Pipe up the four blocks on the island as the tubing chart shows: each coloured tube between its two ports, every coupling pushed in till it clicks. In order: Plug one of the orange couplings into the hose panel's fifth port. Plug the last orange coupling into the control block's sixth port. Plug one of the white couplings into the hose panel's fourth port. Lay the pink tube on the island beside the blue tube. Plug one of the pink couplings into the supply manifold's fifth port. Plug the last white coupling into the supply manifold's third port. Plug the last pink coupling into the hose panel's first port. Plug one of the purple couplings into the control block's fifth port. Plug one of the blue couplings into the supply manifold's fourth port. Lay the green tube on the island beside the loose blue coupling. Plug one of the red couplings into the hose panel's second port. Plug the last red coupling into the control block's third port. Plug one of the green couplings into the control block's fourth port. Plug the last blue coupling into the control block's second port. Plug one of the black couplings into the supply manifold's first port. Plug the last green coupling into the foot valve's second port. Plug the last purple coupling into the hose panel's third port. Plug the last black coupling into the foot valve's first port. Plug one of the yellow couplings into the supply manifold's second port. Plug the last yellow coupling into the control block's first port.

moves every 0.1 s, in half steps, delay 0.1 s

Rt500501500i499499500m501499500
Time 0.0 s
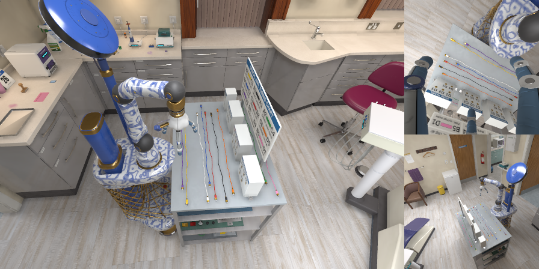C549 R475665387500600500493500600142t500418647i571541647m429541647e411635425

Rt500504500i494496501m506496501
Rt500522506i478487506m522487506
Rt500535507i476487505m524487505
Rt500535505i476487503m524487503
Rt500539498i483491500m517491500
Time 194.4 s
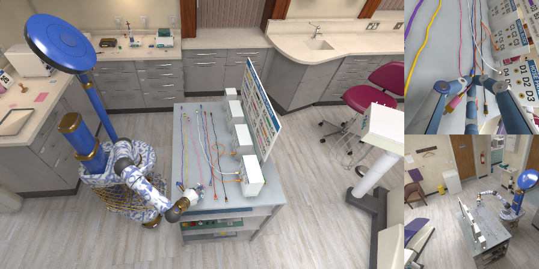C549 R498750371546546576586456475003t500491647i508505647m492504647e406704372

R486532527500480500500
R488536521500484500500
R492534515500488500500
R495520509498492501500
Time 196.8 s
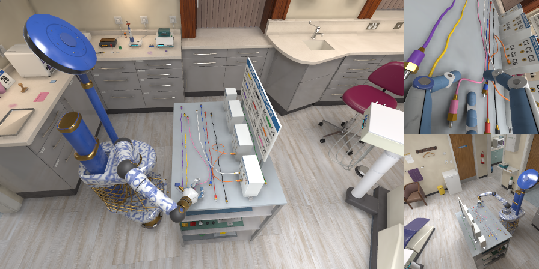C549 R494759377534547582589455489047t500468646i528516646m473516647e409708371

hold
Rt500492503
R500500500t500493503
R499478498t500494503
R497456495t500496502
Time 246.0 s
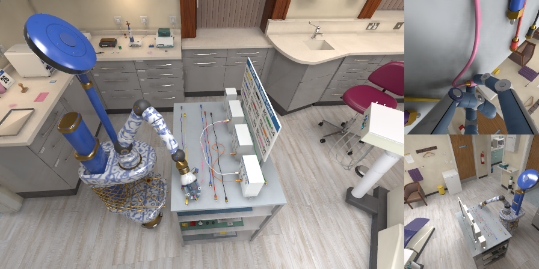C549 R491763362536571439536429439019t500529601i511505647m489505646e419676448

hold
hold
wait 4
R501482502500496500500t500500501
R504460503500492500500t500499500
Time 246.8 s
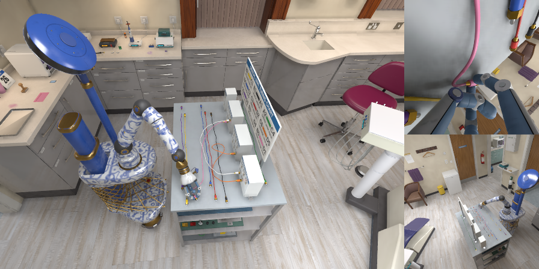C549 R491763362536571439537429439019t500528602i511504646m489504646e419676448

R516448510500482500500i484497492m515498493
R532450520501470502500t500500499
R546456526501464502500
R553458530500464500500t500500501
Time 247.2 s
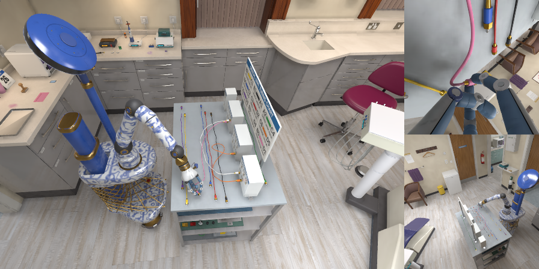C549 R496753365545571446546429446017t500528601i511502646m489501646e411671442

R554462533502464499500
R556464533502462499500
R556468533502462499500
R557470534502462499500
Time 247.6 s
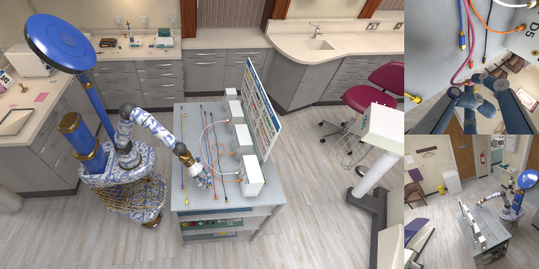C549 R508745372558571460559430460017t500528602i511502646m489501646e406669433

R559472533502462499500
R561472533501462497500
R561474533501462497500
R562472534500460500500
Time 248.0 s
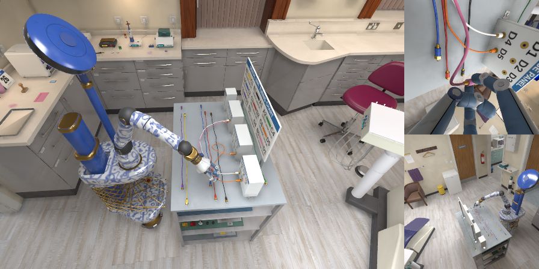C549 R521738380567571477567429478017t500528602i511502646m489501646e407670425

R561472533500462500500
R561470533502462499500
R562472530502462499500
R561476528502466499500
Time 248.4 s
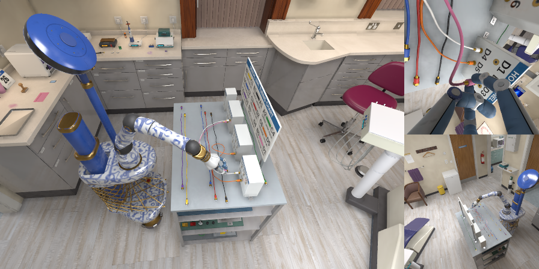C549 R534732388570571496571430497017t500528602i511502646m489501646e413675418

R557490521501478497500
R549500514501490497500
R530504507
hold
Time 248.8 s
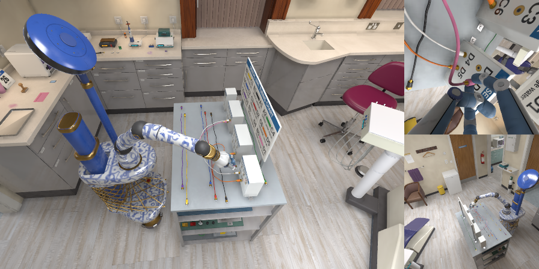C549 R545730392570571506571430506017t500528602i511502646m489501646e423682412

hold
R500498500
hold
R500500500
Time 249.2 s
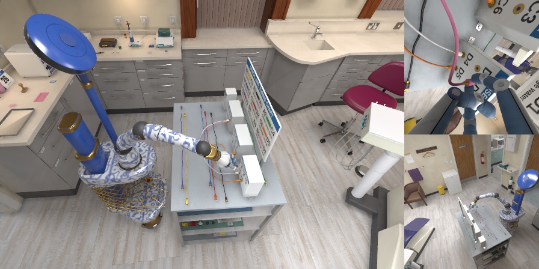C549 R545730392570571506571429506017t500528602i511502646m489501646e424683412

Ri493501498m508500497
Ri481496488m518497489
hold
hold
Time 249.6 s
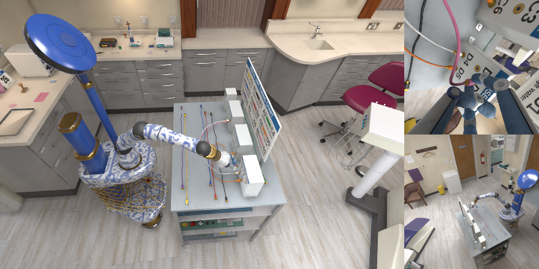C549 R545730392570571506570429506017t500528602i511501646m489500645e424683412

Ri482497490
Rt500500499m518499491
hold
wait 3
R503516505500494496500t500501501
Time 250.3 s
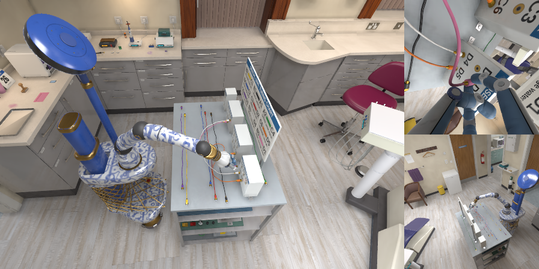C549 R545730392570571506570429506017t500528601i511501645m489499645e424683412

R505532511500490491500
R510536511500490491500
R512528512501492493500
R516516510
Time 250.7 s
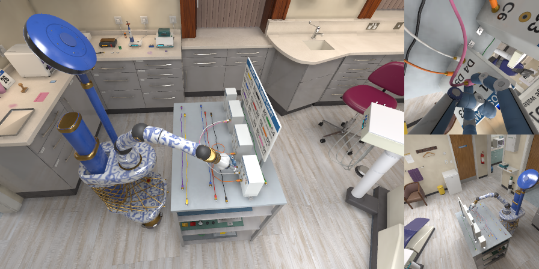C549 R547736394573567511566426510018t500529602i511501645m489499645e423684410

R518506505
R524500504
R528500502
R521498501
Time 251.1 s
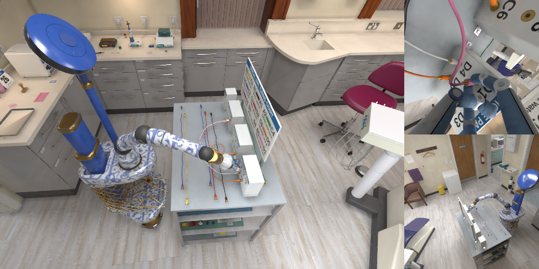C549 R552737395574566512566425511018t500529602i511499644m489497644e428688409

hold
R508502503
hold
hold
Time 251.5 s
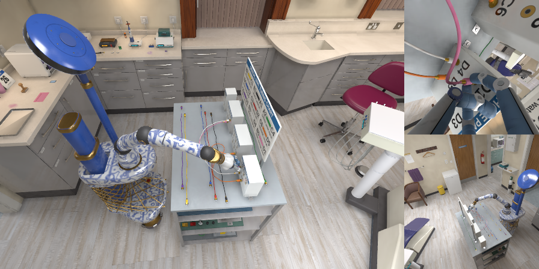C549 R553737396574566512566425511019t500529602i511498644m490495643e428688409

R510500502
R514500502500498500500
R517500503
R517500503
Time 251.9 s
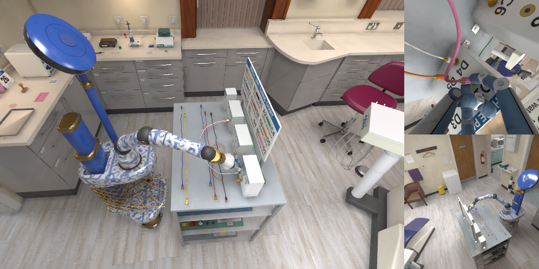C549 R554737396574567512566425511019t500529602i511498644m490492642e429689409

R514502502
hold
hold
Ri486501494m514507494
Ri478499487m521507489
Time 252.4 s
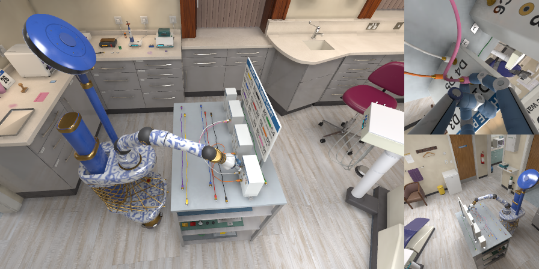C549 R554736396573567512566426511020t500529602i511497643m491490641e430690409

hold
Rm521508490
Ri478500488
Rm520508491
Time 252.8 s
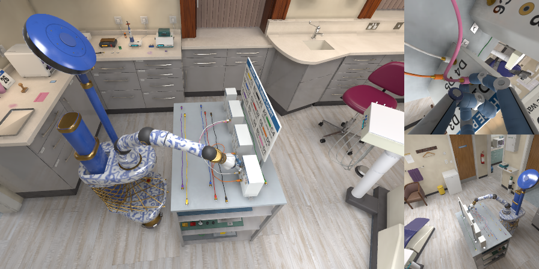C549 R554737396573567512566425511020t500529602i511497642m490490640e430690409

Rt500499499
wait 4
R505502497499494498500
R503502496499490498500
R508502498
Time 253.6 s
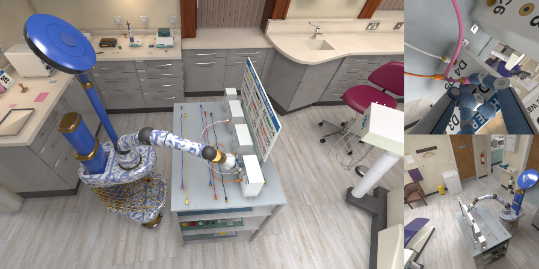C549 R554737396573567514565425513019t500528601i511497642m490490640e430690408

R515502499
R518500500
R518502500
hold
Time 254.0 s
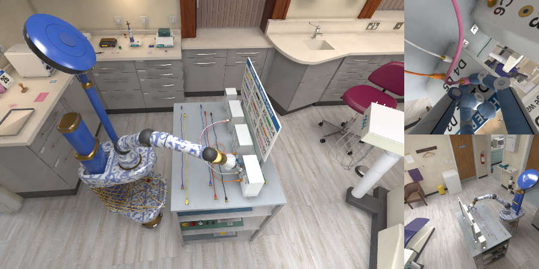C549 R555736396573566516565425515020t500528601i511497642m490489639e431692407

hold
hold
hold
R507506501502498499500
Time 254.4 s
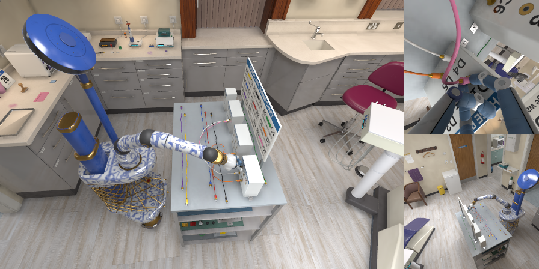C549 R556736396573566516565425515020t500528601i511498642m491488638e432692407

R504506500502496499500
R509506500
R516506501
R518504500
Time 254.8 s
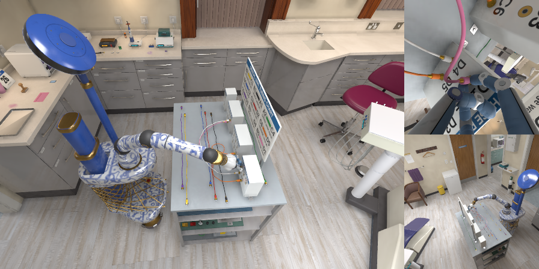C549 R555736396573566518564425515019t500528602i510499642m491488638e432693406

R518506500
R516506501
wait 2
R516508501499498498500t500501501
R518508500499496498500
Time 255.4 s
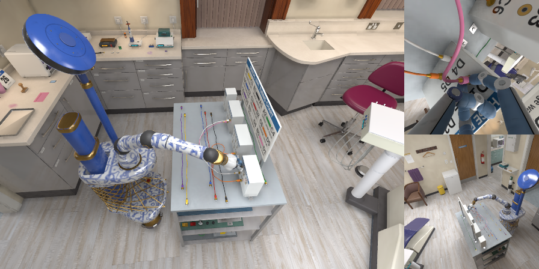C549 R556736396573566518565425515021t500528601i510497641m492486637e433694407

R520508499
hold
hold
hold
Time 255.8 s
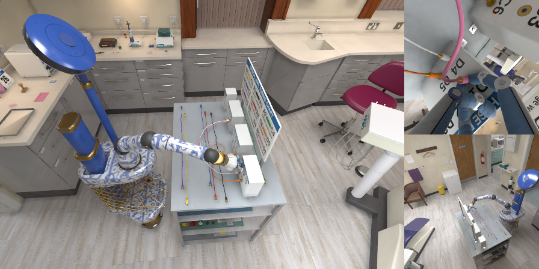C549 R556736396572566519564425517022t500529602i511496640m492485636e434695406

hold
R521510501500500500500
R522510500
R523510502
R523512502499500498500
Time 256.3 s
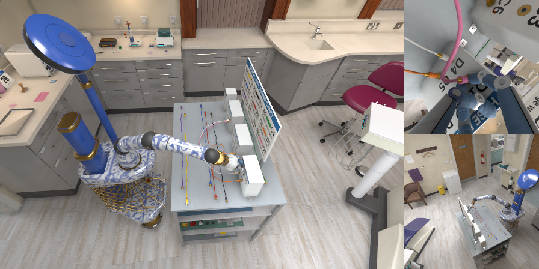C549 R557736396572567520564425517024t500529602i511495640m492484636e435696406

R523512502
hold
hold
hold
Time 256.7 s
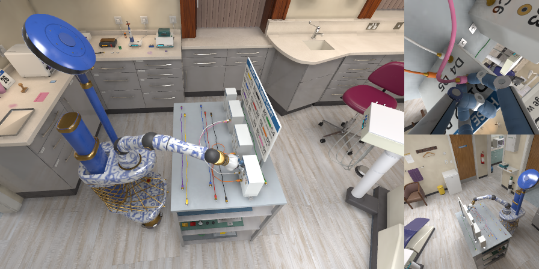C549 R557736396572566520564425518024t500529602i511494639m492484636e435697406

R523512502499504498500
R526512503
R527512505500504500500
R529512504
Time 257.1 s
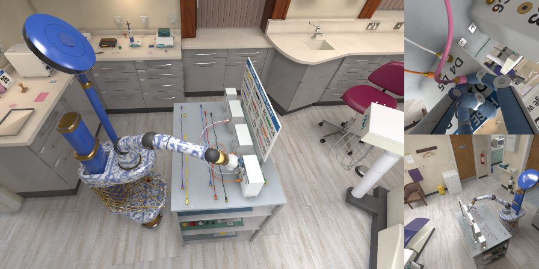C549 R557736396572566519564425517025t500529602i512492639m492483636e435696406

hold
Rt500498498
Rt500497497
Rt500497497
R521514503t500500499
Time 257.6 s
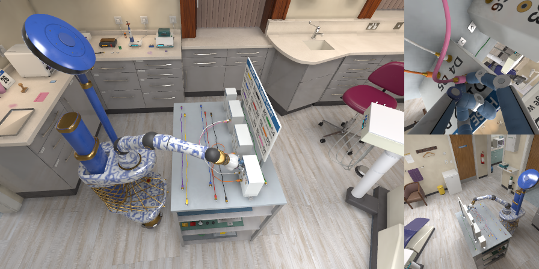C549 R558735396572567518565425517025t500527600i512491638m492482635e436697407

R510514502499504498500t500501501i486504496m511510498
R496514502500506500500t500501499
R486512503499508503500
R476508501499508503500t500500499i488499495m514506496
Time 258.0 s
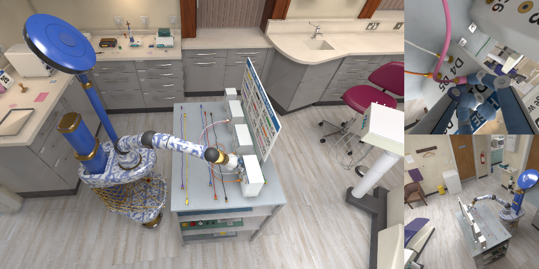C549 R557736396573566517565425515022t500527599i510494639m490485637e433694407

R470506502500508504500i488495493m515501493
R464500500500510504500
R462490494500510504500
R464480491501510506500
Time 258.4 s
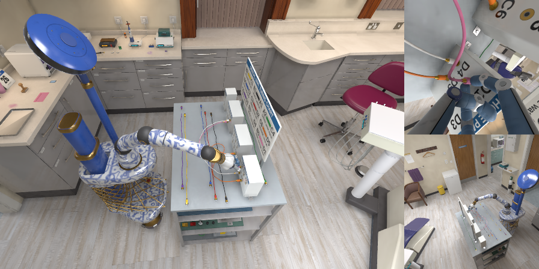C549 R552737396572568512567427511016t500527598i508500641m490492640e428687409

R476470487499510507500t500501503i492497495m509501496
R484462486498510505500
R493474490t500501503
hold
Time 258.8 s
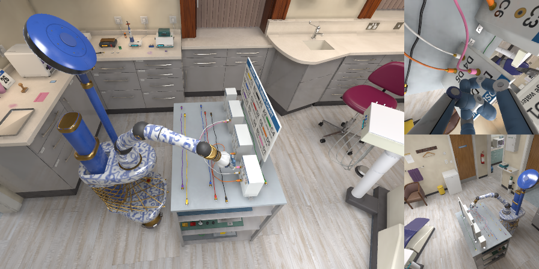C549 R546731393570571506570429507014t500528600i503499639m502487632e424683412

Rt500500498
R500500500i497501502m501510505
Rt500499498i511509507m493515510
hold
